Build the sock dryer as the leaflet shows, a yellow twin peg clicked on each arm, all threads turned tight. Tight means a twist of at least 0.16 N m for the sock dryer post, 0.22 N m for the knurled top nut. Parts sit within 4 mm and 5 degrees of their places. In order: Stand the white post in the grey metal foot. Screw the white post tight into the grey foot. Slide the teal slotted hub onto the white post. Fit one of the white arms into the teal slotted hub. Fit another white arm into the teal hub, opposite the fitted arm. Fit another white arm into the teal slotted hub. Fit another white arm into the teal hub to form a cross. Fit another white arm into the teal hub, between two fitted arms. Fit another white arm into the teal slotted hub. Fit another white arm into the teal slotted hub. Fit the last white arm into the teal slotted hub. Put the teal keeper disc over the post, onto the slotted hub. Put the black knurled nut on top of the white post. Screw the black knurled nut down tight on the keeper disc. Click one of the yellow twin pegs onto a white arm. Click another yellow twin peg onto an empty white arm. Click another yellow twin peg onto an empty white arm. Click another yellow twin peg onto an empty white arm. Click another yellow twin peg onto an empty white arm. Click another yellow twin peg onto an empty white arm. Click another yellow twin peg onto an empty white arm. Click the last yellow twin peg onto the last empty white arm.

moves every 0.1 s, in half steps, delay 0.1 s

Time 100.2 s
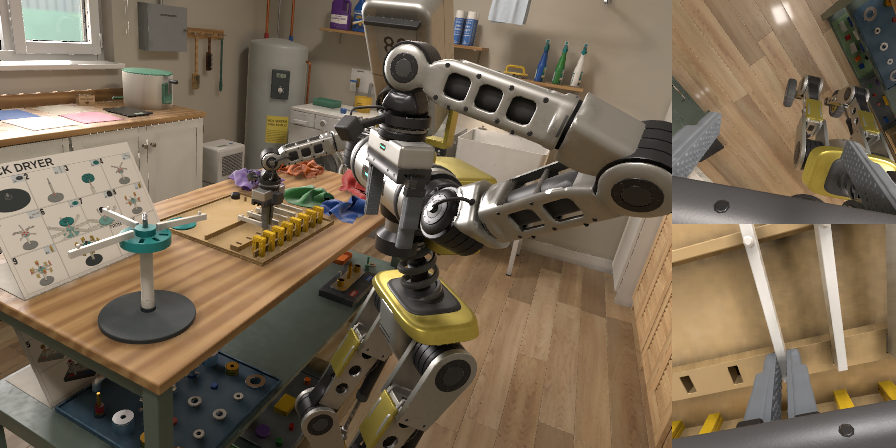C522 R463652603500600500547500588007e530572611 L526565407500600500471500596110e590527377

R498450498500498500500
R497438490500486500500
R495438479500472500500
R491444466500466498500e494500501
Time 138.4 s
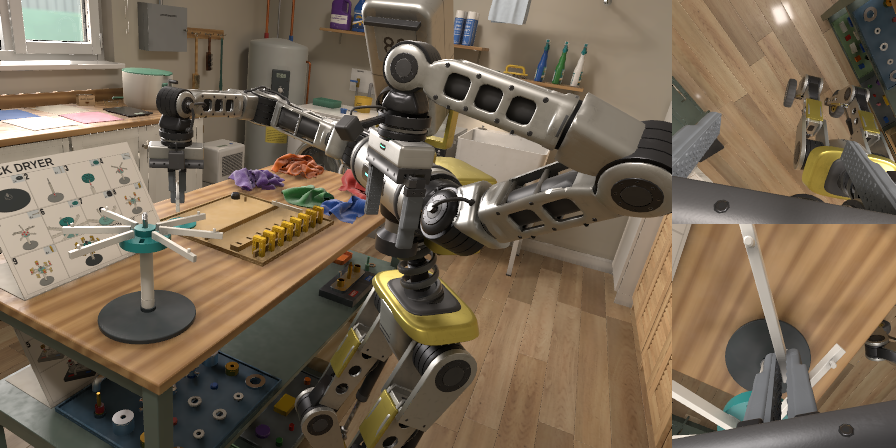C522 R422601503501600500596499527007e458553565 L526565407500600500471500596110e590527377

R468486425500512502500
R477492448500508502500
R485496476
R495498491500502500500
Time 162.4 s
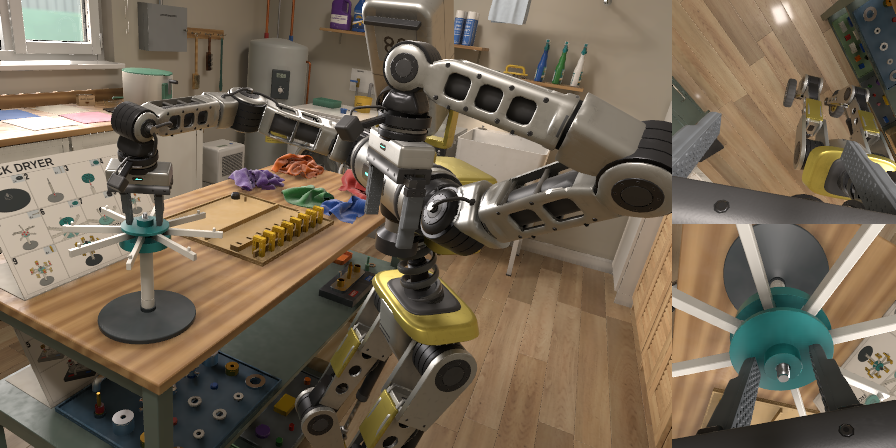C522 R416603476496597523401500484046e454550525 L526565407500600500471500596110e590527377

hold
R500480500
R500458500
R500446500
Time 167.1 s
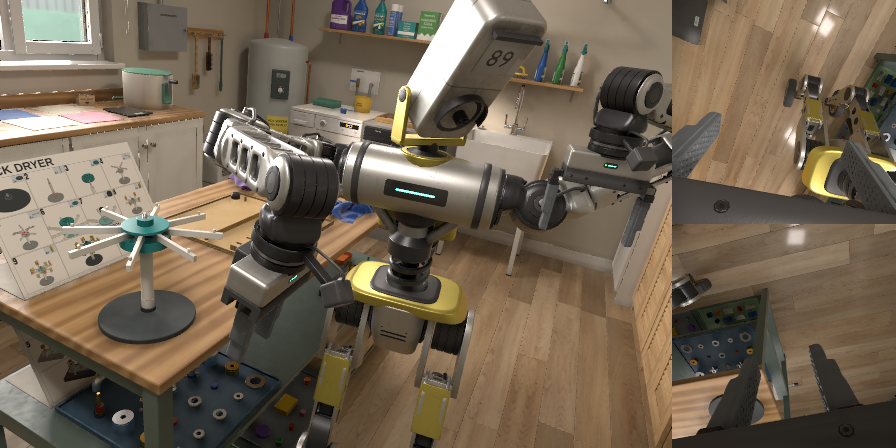C522 R485592369478597510457500410046e469545430 L605565421500600500405500530110e666527456

B496500499
B495500499
B494500499
B494500498
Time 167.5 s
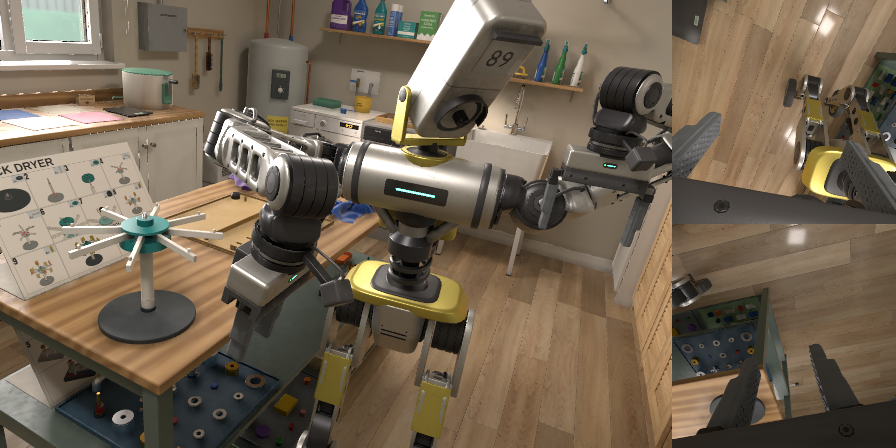C522 R485592371479597511457500410046e469545431 L605565422500600500405500531110e666527457

B493500498
B492500498
B491500498
B491500497
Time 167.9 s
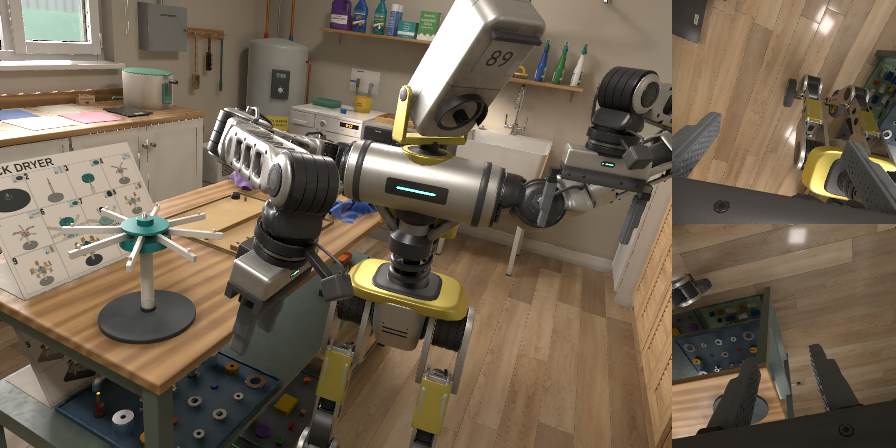C522 R486592374479597511456500410046e470545435 L606565425500600500405500531110e667527460

B491500497
B490500497
B489500498
B489500497
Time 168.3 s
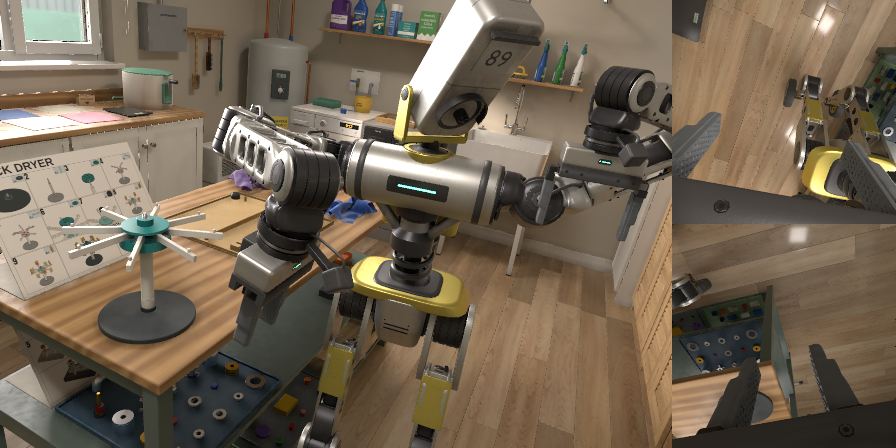C522 R486592379479597511455500411046e471545441 L607565429500600500405500532110e668527464

B489500497
B490500497
B490500497
B490500497
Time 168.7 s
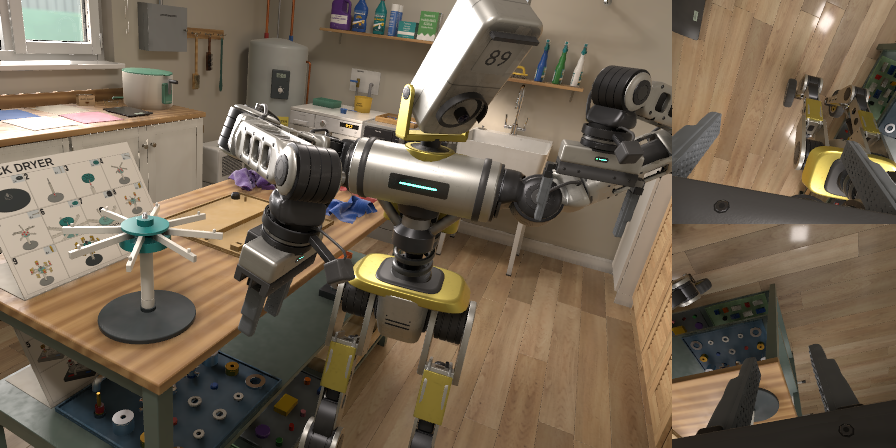C522 R486592384479597511455500411046e471545444 L607565432500600500406500533110e669527466

B489500498
B490500498
B491500498
B492500497
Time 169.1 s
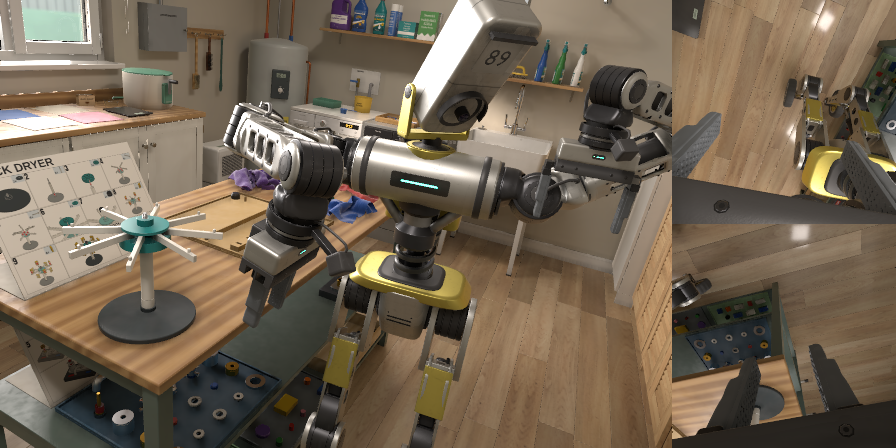C522 R487592389479597511454500411046e473545450 L609565437500600500406500534110e671527470

B492500498
B492500498
B493500498
B495500498
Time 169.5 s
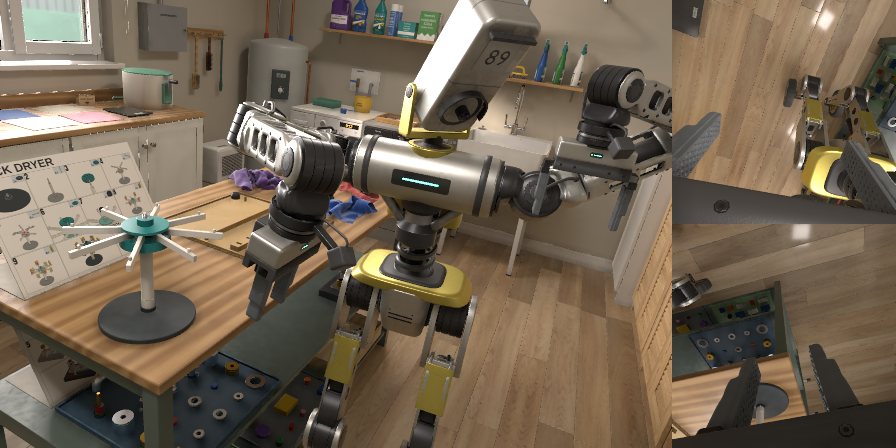C522 R487592392479597511453500412046e473545453 L609565439500600500406500534110e671527472

B496500499
B497500499
B497500499
hold
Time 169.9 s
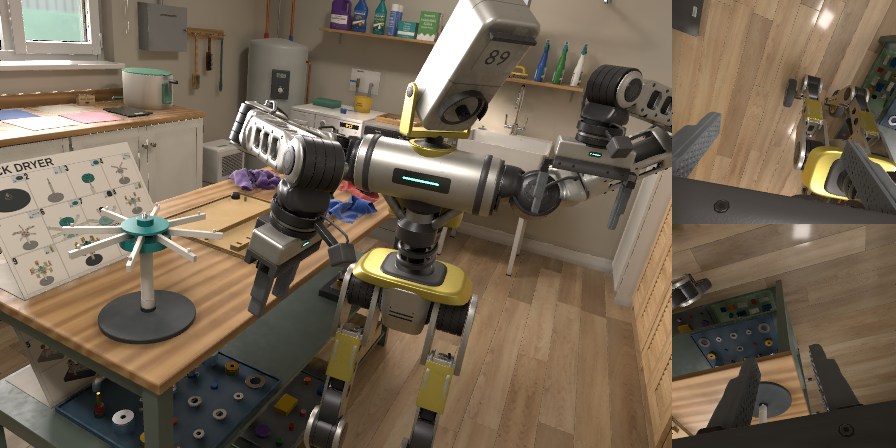C522 R488592395479597511453500412046e474545456 L610565441500600500406500535110e672527474

hold
hold
B499500500
hold
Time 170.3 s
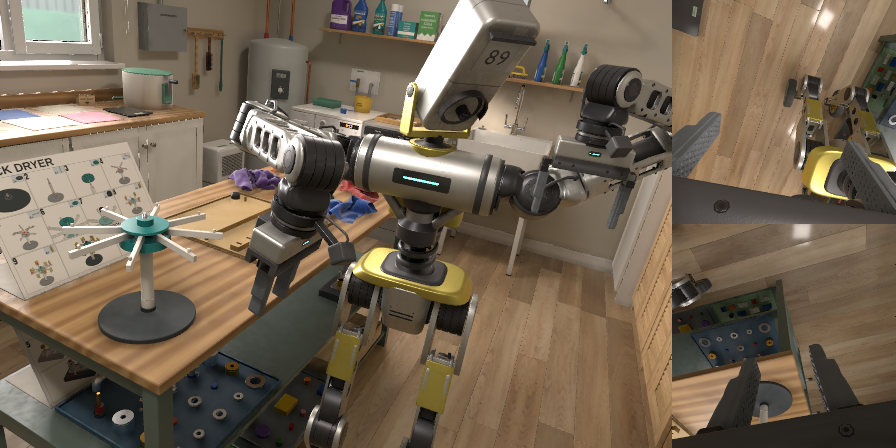C522 R488592395479597511453500412046e474545456 L610565441500600500406500535110e672527474

B498500500
B498500500
B497500499
B497500499
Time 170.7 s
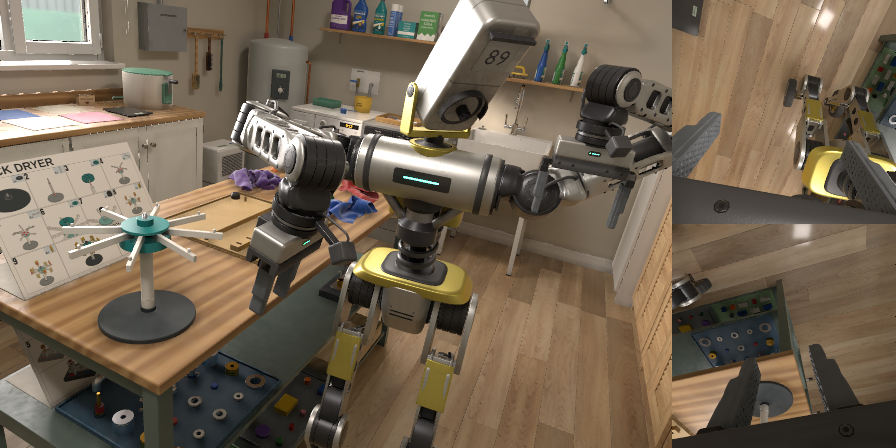C522 R488592396479597511453500412046e474545457 L610565442500600500406500535110e672527474

B496500499
B496500499
B496500499
B496500499
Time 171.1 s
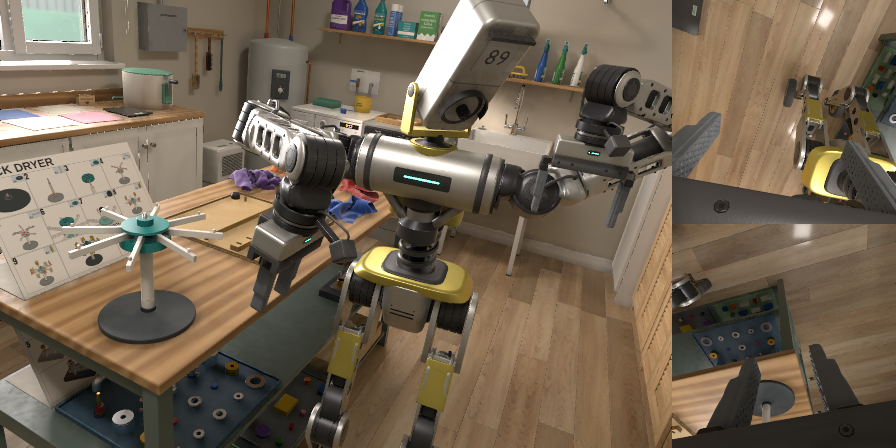C522 R488592398479597511453500412046e474545459 L610565443500600500406500535110e673527476

B496500499
B495500499
B495500498
B495500498
